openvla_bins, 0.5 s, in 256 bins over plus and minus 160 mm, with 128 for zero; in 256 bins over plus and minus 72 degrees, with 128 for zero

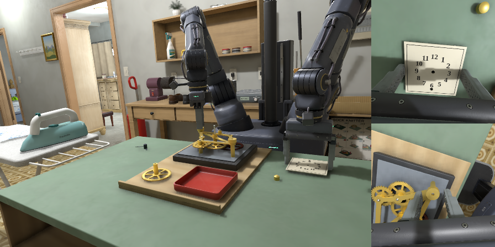R 53 2 917, 8 97 22, 17 -23 96, 38. L 343 109 721, 8 97 22, -84 -5 54, 99. Base. Camera 311, -8 -97 -22

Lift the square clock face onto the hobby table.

128 135 129 128 128 128 87 128 131 129 128 128 128 207 128 128 128
